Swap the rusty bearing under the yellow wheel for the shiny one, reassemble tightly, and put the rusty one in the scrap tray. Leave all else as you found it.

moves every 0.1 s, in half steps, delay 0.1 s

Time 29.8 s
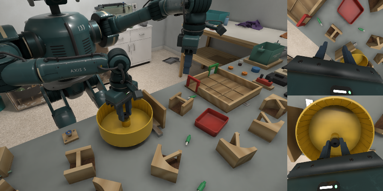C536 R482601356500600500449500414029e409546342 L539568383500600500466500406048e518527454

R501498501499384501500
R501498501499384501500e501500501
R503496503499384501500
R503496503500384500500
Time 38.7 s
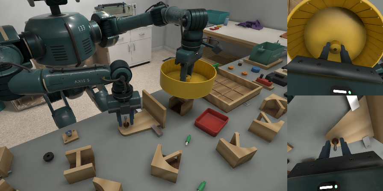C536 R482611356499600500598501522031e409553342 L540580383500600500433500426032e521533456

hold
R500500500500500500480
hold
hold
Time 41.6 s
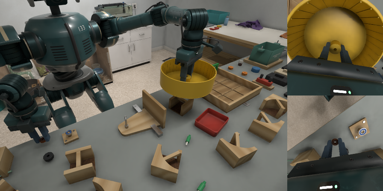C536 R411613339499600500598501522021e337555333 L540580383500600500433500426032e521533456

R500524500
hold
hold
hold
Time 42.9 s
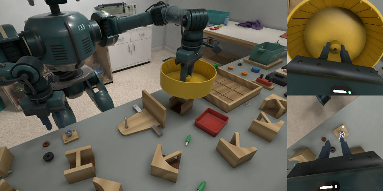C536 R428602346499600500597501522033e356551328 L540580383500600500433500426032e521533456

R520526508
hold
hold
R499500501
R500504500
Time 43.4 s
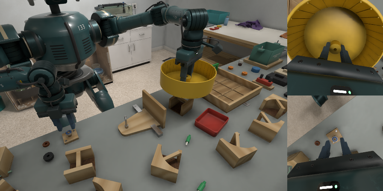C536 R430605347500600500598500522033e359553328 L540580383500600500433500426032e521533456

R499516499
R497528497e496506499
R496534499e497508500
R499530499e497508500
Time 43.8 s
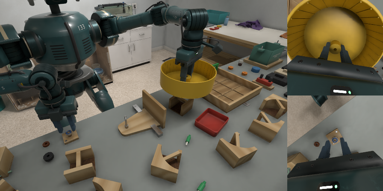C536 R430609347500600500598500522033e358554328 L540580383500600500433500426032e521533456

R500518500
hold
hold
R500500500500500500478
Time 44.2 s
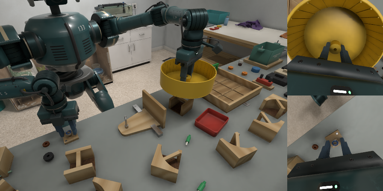C536 R430613347500600500598500522033e358555328 L540580383500600500433500426032e521533456

hold
hold
hold
hold
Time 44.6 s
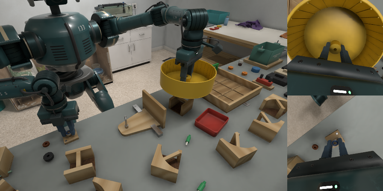C536 R430613347500600500598500522020e358555328 L540580383500600500433500426032e521533456

hold
R500488500
R500472500
R501442501
R507418501
R536416506
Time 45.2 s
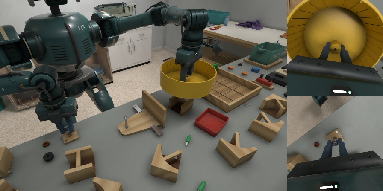C536 R430604347500600500598500522020e359551328 L540580383500600500433500426032e521533456

R568434512
R594464517e596474506
R607486518e608480514
R609498518
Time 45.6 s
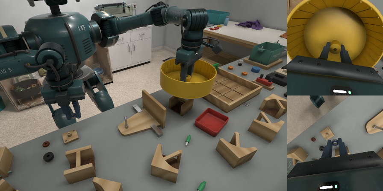C536 R445593350499600500598500522020e378545330 L540580383500600500433500426032e521533456

R609502518
R612502518
R609504518
R597520517497500497500
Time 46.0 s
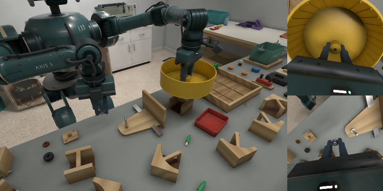C536 R469593354499600501598501522020e400545337 L540580383500600500433500426032e521533456

R577536512
R544536506
R516526501e510506507
R501514499
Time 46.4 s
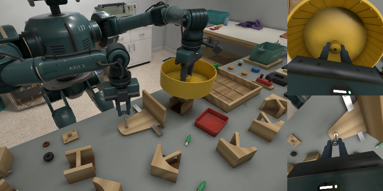C536 R482599356500600500598500522020e409548343 L540580383500600500433500426032e521533456

hold
hold
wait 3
R501504499500494500500
R501508499500486500500
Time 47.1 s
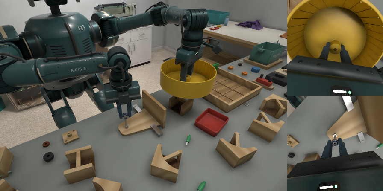C536 R482600356500600500597500522020e409548342 L540580383500600500433500426032e521533456

R500510500500480500500
R500512500500478500500
R500512500500478500500
R500510500500480500500
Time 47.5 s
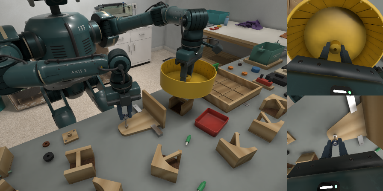C536 R482602356500600500593500536020e409549342 L540580383500600500433500426032e521533456

R500510500500480500500
R500512500500478500500
R500512500500478500500
R500510500500478500500
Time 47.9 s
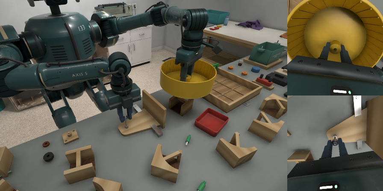C536 R482605356500600500586500551020e409551342 L540580383500600500433500426032e521533456

R500510500500478500500
R500510500500478500500
R500512500500484500500
R500510500500492500500
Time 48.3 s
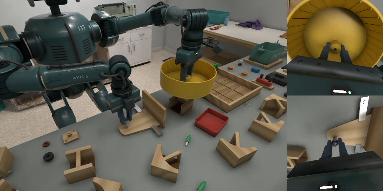C536 R482607356500600500577500563020e409552342 L540580383500600500433500426032e521533456

R500510500
R500510500
R500512500
R500510500
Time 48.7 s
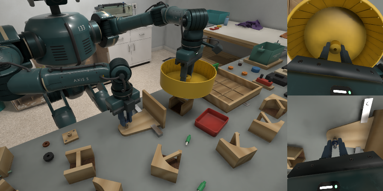C536 R482609356500600500576500565020e409554342 L540580383500600500433500426032e521533456

R500510500
R500510500
R500512500
R500512500e499498499
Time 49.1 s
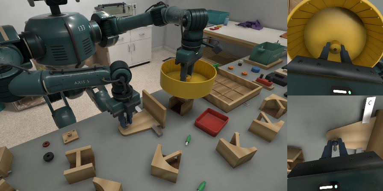C536 R482611356500600500576500565020e409554342 L540580383500600500433500426032e521533456

R500508500
hold
hold
R500502500500500500514
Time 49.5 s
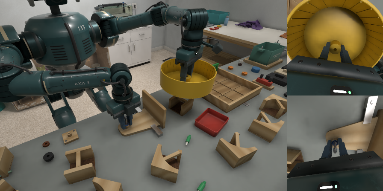C536 R482612356500600500576500565020e409554342 L540580383500600500433500426032e521533456

hold
hold
hold
hold
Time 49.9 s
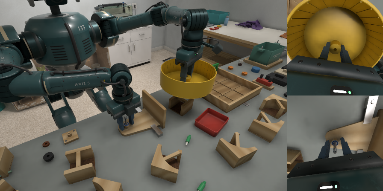C536 R482613356500600500576500565034e409554342 L540580383500600500433500426032e521533456

hold
R500486500
R499462501
R499440501
R500430500
R487436493500504500508
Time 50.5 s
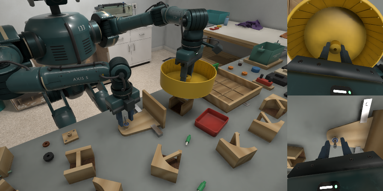C536 R482606356500600500576500565034e409551342 L540580383500600500433500426032e521533456

R461446480500510500500
R434464468501514501500e437478465 L484498493
R415484459501516501500 L457498481
R408496455500518500500 L430498467
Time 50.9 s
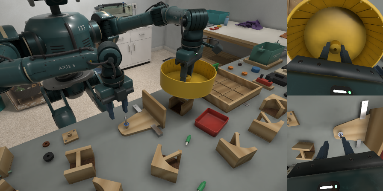C536 R475594352500600500580500560042e402546338 L539580383500600500433500425032e521533456

R407502453500518500500 L410498456
R407500453501516501500 L398498451e478486462
R405500452501516501500 L392498451e473484456
R407500453501518501500 L394498452
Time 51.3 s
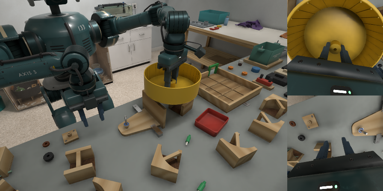C536 R455594342501600500587500550042e382546330 L521580375500600500433500426032e518531450

R408500455500518500500 L397498452
R408502455500518500500e405500499 L397498452
R407504453501518501500 L395498451
R415520459501516501500 L405510455
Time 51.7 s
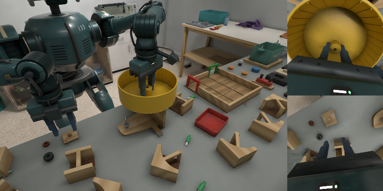C536 R433594331501600500593499536042e356547329 L496580363500600500433501426032e508529436

R433550467500516500500 L418536461
R458566480500514500500 L448554476
R481564491499512501500 L477564489
R496546496499508501500 L496560499
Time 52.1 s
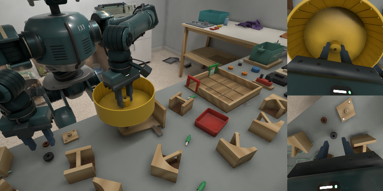C536 R421603325501600500596499527042e347552330 L482586357500600500433501426032e504532429

R500520500 L501550501
R500504500500502500500 L500532500e503512500
L500514500
hold
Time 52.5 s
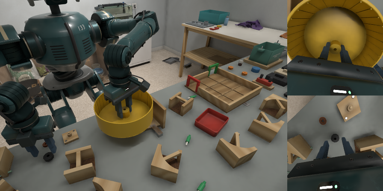C536 R420609325500600500597500523042e346554330 L482597356500600500433500425032e504537428

hold
hold
L501502501
L501508501
L500512500
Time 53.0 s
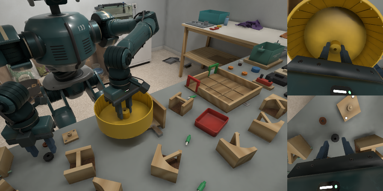C536 R420609325500600500597500523042e346554330 L482598357500600500433500426032e505537428

L500512500
L500510500
L500510500
L500510500
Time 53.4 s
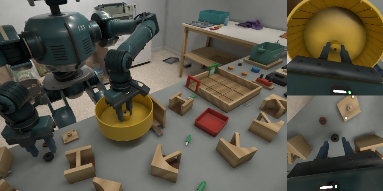C536 R420609325500600500597500523042e346554330 L482601357500600500433500426032e505539428

L500510500
L500510500
L500512500
L500510500
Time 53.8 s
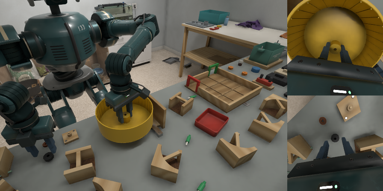C536 R420609325500600500597500523042e346554330 L482603356500600500433500426032e505540428

L500510500
L500512500
L500512500
L500510500
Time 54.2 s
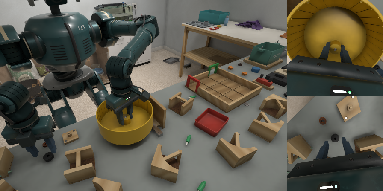C536 R420609325500600500597500523042e346554330 L482606357500600500433500426032e505541427

L500508500
L500510500
L500510500
hold
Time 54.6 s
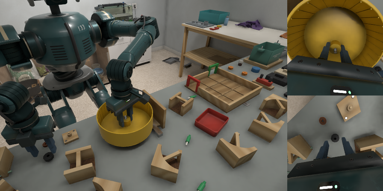C536 R420609325500600500597500523042e346554330 L482608356500600500433500426032e505542427

L499502501
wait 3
L500498500500500500500
hold
hold
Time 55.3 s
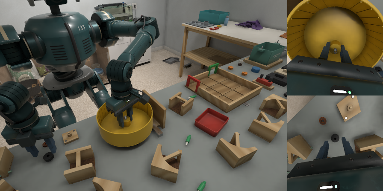C536 R420609325500600500597500523042e346554330 L482608357500600500433500426032e505542427

hold
R500516500500500500497 L500500500500500500514
R499532501
R499540501
R500534500 L500496500
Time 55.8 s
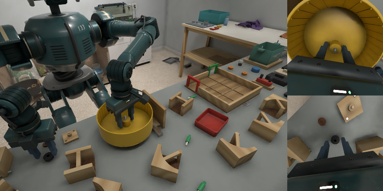C536 R420614325500600500597500523039e346556330 L482608357500600500433500426046e505542427

R500522500 L500478500
R500508500500500500481 L500454500
L500426500
L500412500
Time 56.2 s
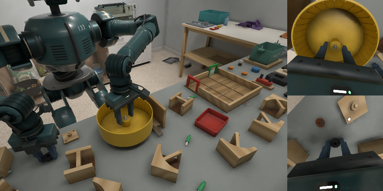C536 R420617325500600500597500523029e346557330 L482599357500600500433500426046e505538428

L500422500
L500442500
L500470500
R500500500500500500490
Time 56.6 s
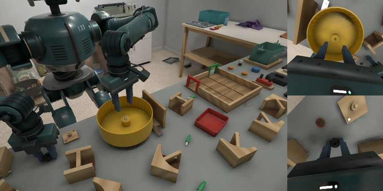C536 R420617325500600500597500523028e346557330 L482586357500600500433500426046e504532429

L500500500
hold
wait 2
R500470500500490500500 L529498513
R500438500500478500500 L559494528
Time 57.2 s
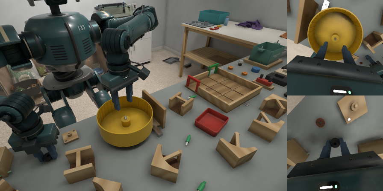C536 R420615325500600500597500525028e346556330 L483586357500600500433500426046e505532430

R500410500500470500500 L586492540
R504398501500464500500 L598490545
R519396509500462500500e525458496 L606490548e540496560
R540410521500462500500e548460493 L606488551
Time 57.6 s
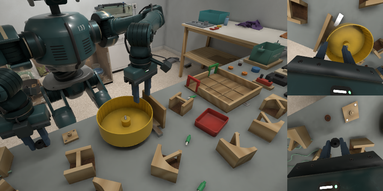C536 R422595326501600500588499548028e348549330 L503584366500600500433500426046e513532441

R567442533499460501500e575472491 L608488549
R589478543499462501500e592480493 L605490549
R599496549500462500500 L605490549
R599498549500462500500 L602488547
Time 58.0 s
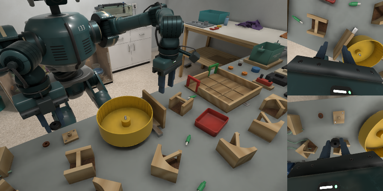C536 R439587334500600500571500571028e366544329 L525582377500600500433500426046e519533452

R599500549500462500500 L586490540
R601502551500462500500 L566496532
R601502551500462497500 L536498517
R599502549500462497500e596490533
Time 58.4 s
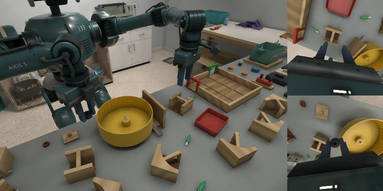C536 R457587344499600500551500586028e383544331 L539580383500600500433500426046e521534456

R598504548500462500500
R595510545500462500500
R573538536499464499500
R549560524499468499500 L500500500
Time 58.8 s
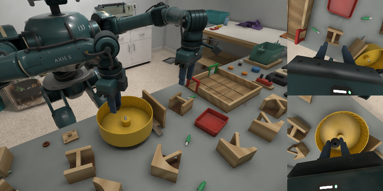C536 R479590355499600500522500598028e407545341 L540580384500600500433500426046e521534456

R523556511500480497500
R509532503
hold
R499504499
